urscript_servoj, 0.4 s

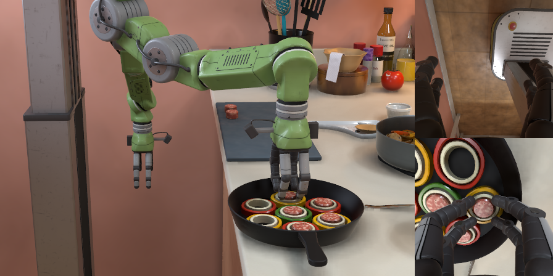R joints 41 -4 57 50 46 -128 -91, 418 -494 951, 0 0 -100, -10 100 0, 22, tips 18 -19 146, 18 19 146, -18 19 147, -18 -19 147. L joints 86 -62 63 44 14 -53 18, 86 283 679, 0 0 -100, 0 -100 0, 126, tips 18 74 147, 18 -74 147, -18 -74 147, -18 74 147. Torso joints 829. Base. Camera 211 -1710 1455, 4 95 -31, 100 -4 0
servoj([0.7216, -0.0753, 0.9912, 0.8697, 0.8049, -2.2379, -1.5868]) # right
rq_move(210) # right
set_thumb([0.018, -0.019, 0.146]) # right
set_index([0.018, 0.019, 0.146]) # right
set_middle([-0.018, 0.019, 0.147]) # right
set_ring([-0.018, -0.019, 0.147]) # right
servoj([1.5084, -1.0788, 1.1053, 0.7739, 0.2456, -0.9329, 0.3087]) # left
rq_move(0) # left
set_thumb([0.018, 0.074, 0.147]) # left
set_index([0.018, -0.074, 0.147]) # left
set_middle([-0.018, -0.074, 0.147]) # left
set_ring([-0.018, 0.074, 0.147]) # left
set_torso([0.829])
set_base([0.000, 0.000, 0.0000])

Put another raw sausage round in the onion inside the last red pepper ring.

servoj([0.6848, -0.1318, 1.1086, 0.8676, 0.8706, -2.3378, -1.4839]) # right
rq_move(200) # right
set_thumb([0.018, -0.021, 0.147]) # right
set_index([0.018, 0.022, 0.147]) # right
set_middle([-0.018, 0.021, 0.147]) # right
set_ring([-0.018, -0.021, 0.147]) # right
servoj([1.5092, -1.0777, 1.1051, 0.7731, 0.2459, -0.9335, 0.3081]) # left
set_base([0.000, 0.000, -0.0001])
